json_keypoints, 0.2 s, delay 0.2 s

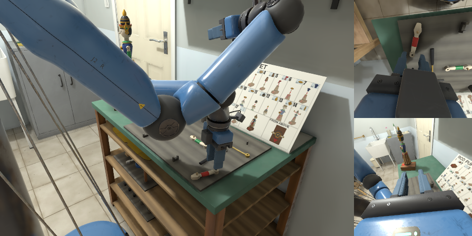R 542 -35 425, -12 95 -27, 99 13 1, 29. L 509 -134 58, -1 1 -100, -3 100 1, 34. Base. Camera 190 -667 520, 30 84 -45, 94 -34 0
{"right": {"points": [556.3, -149.7, 458.2, 517.2, -38.5, 425.0, 566.1, -32.0, 425.6]}, "left": {"points": [510.0, -134.3, 178.0, 508.3, -106.4, 58.2, 509.9, -160.7, 57.9]}, "base": [0.0, 0.0, 0.000]}

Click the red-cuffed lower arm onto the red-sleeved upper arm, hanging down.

{"right": {"points": [556.4, -149.6, 458.2, 517.3, -38.4, 424.9, 566.1, -31.9, 425.6]}, "left": {"points": [510.3, -134.0, 171.4, 509.6, -106.6, 51.5, 510.6, -160.9, 51.4]}, "base": [0.0, -0.1, 0.000]}
